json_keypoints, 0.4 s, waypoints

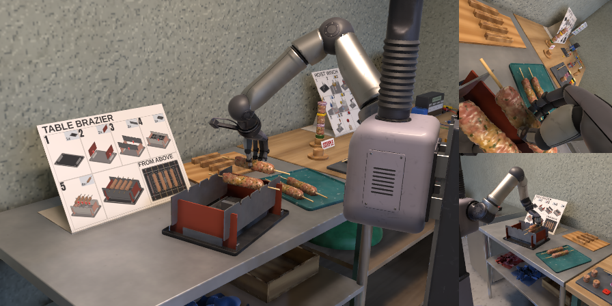R 451 -283 155, -1 -1 -100, -11 -99 1, 19, tips 13 23 104, 18 55 105, 3 54 105, -10 51 103. Base. Camera -79 1080 641, 39 -87 -30, -91 -41 2
{"arm": {"points": [451.5, -282.5, 274.6, 452.7, -263.8, 154.5, 448.5, -303.0, 154.8], "thumb": [12.8, 22.7, 104.4], "index": [17.8, 55.0, 105.2], "middle": [3.5, 54.4, 104.8], "ring": [-10.2, 51.4, 102.6]}, "base": [0.0, 0.0, 0.000]}

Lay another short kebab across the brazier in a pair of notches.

{"arm": {"points": [479.6, -206.0, 254.2, 479.1, -193.3, 134.2, 478.6, -218.1, 134.2], "thumb": [12.3, 36.7, 100.4], "index": [17.5, 46.5, 102.7], "middle": [3.5, 52.2, 104.0], "ring": [-9.9, 48.0, 101.5]}, "base": [0.1, 0.0, 0.000]}
